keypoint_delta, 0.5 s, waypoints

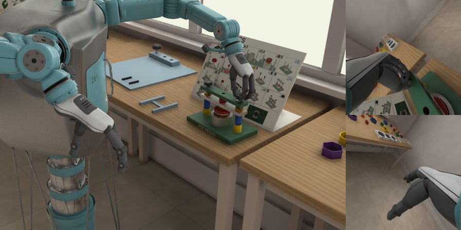R -146 452 718, 0 100 0, 92 0 -40, 96, tips 15 -12 123, 21 106 124, 4 106 125. L 230 551 1272, 1 100 -1, -56 1 83, 23, tips 16 -27 124, 24 -64 125, 6 -66 125. Base. Camera 710, 1 44 90, 100 -1 0

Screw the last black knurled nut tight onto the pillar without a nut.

R500500500 L506500502526500492466500508t498486496i499508498m499507498 B500500500
